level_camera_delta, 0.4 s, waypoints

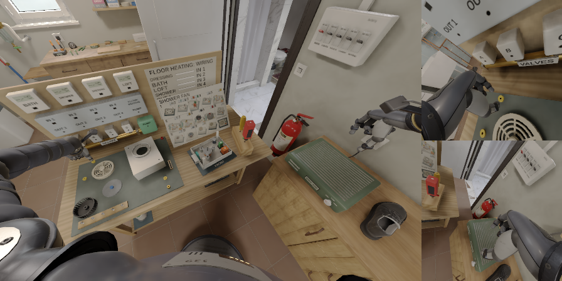R 454 330 283, 0 100 0, 28 0 96, 37, tips 15 11 124, 15 82 126, 6 44 74, -10 40 66, -22 39 60. L -675 655 425, -1 100 1, 89 1 -46, 15, tips 15 -26 124, 15 -68 126, 6 -43 75, -10 -40 66, -22 -39 60. Base. Head 8 50. Camera 717, 0 77 64, 100 0 0

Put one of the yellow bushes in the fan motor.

R500500500500500500499t500500500i500501500m500500500r500500500l500500500 L499539501499500500499t500500500i500500500m500500500r500500500l500500500 B500500500
